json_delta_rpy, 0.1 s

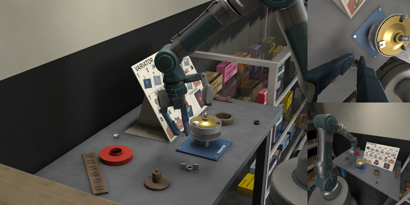R 427 164 102, -14 -14 -98, -70 -68 20, 14. Base. Camera -420 1112 719, 67 -64 -38, -70 -72 -1

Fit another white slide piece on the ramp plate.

{"arm": {"position": {"x": -6.2, "y": -7.3, "z": 6.3}, "rotation": {"roll": -0.1, "pitch": 0.0, "yaw": -8.1}, "grip": 0.00}}
